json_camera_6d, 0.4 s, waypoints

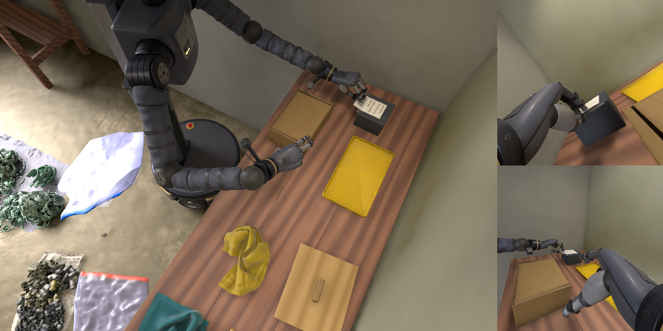R 148 -64 1092, 28 -27 92, 87 -34 -36, 96, tips 15 -12 123, 24 106 124, 6 106 125, -10 41 66, -22 39 59. L 439 -265 1283, 64 66 39, -54 2 84, 0, tips 15 -42 123, 24 -55 125, 5 -55 125, -9 -40 61, -21 -40 55. Base. Camera 1915, -3 -46 -89
{"right": {"position": [0.148, -0.064, 1.092], "rotation": [-0.413, -0.900, -0.139, 0.868, -0.343, -0.359], "gripper": 0.096, "thumb": [0.015, -0.012, 0.123], "index": [0.024, 0.106, 0.124], "middle": [0.006, 0.106, 0.125], "ring": [-0.010, 0.041, 0.066], "little": [-0.022, 0.039, 0.059]}, "left": {"position": [0.439, -0.265, 1.283], "rotation": [-0.553, 0.748, -0.368, -0.539, 0.017, 0.842], "gripper": 0.000, "thumb": [0.015, -0.042, 0.123], "index": [0.024, -0.055, 0.125], "middle": [0.005, -0.055, 0.125], "ring": [-0.009, -0.040, 0.061], "little": [-0.021, -0.040, 0.055]}, "base": [0.000, 0.000, 0.000]}

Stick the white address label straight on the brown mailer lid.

{"right": {"position": [0.148, -0.064, 1.092], "rotation": [-0.413, -0.900, -0.139, 0.868, -0.343, -0.359], "gripper": 0.096, "thumb": [0.015, -0.012, 0.123], "index": [0.024, 0.106, 0.124], "middle": [0.006, 0.106, 0.125], "ring": [-0.010, 0.041, 0.066], "little": [-0.021, 0.039, 0.060]}, "left": {"position": [0.422, -0.298, 1.243], "rotation": [-0.553, 0.747, -0.369, -0.470, 0.085, 0.878], "gripper": 0.000, "thumb": [0.018, -0.056, 0.117], "index": [0.021, -0.043, 0.121], "middle": [0.005, -0.044, 0.119], "ring": [-0.010, -0.041, 0.058], "little": [-0.021, -0.040, 0.053]}, "base": [0.000, 0.000, 0.000]}
